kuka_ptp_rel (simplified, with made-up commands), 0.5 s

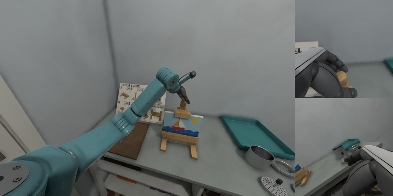R joints -18 20 29 120 100 -49 6, 412 -289 84, 34 90 -27, 94 -32 9, 96, tips 15 -12 123, 21 106 124, 4 106 125. L joints 76 22 -27 92 27 -94 78, 696 185 292, 36 -51 -78, -79 -61 3, 42, tips 15 -18 124, 21 -75 125, 4 -75 125. Torso joints 202. Base. Head 38 26. Camera 187 56 536, 71 55 -44, 61 -79 0

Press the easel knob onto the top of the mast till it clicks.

L: PTP_REL {A1 0.06, A2 2.25, A3 -0.03, A4 2.53, A5 1.22, A6 0.50, A7 0.74}
L: GRIP(41.8)
